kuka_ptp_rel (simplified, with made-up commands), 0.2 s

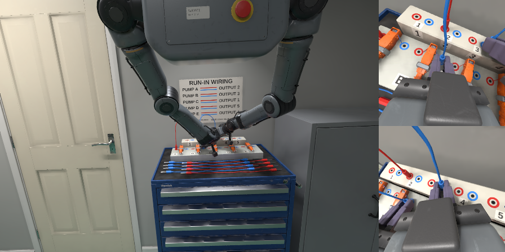R joints 22 6 -24 53 -14 -13 12, 657 -89 95, 72 39 -57, 47 -88 -1, 13. L joints 32 -9 -87 32 35 -46 73, 584 4 60, 80 20 -56, 24 -97 1, 12. Torso joints 783. Base. Camera -547 59 463, 97 2 -23, 1 -100 -5

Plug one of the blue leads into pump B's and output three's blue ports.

R: PTP_REL {A1 -0.33, A2 0.25, A3 0.20, A4 1.20, A5 -0.16, A6 0.42, A7 0.06}
R: GRIP(0.0)
L: PTP_REL {A1 0.24, A2 0.97, A3 -0.54, A4 2.06, A5 1.44, A6 -0.73, A7 -1.23}
L: GRIP(0.0)
